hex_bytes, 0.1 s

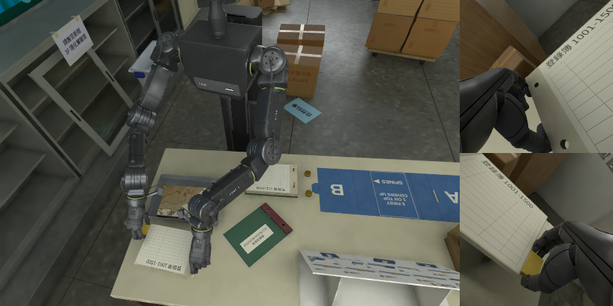R -369 869 406, 0 100 1, -22 1 -98, 31, tips 11 16 104, 19 60 106, 5 60 105, -9 36 47, -18 35 43. L -173 885 301, 0 100 0, 21 0 98, 28, tips 12 -11 91, 13 -68 92, 5 -36 62, -8 -34 56, -18 -33 50. Base. Camera 1720, -6 76 64, 100 8 0

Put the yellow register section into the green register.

800800800800800800CDB80C7DB80C80181880180281680B800800800800800800800800800800800800A318008008007FC8147F8800800800800800800800800800800800800
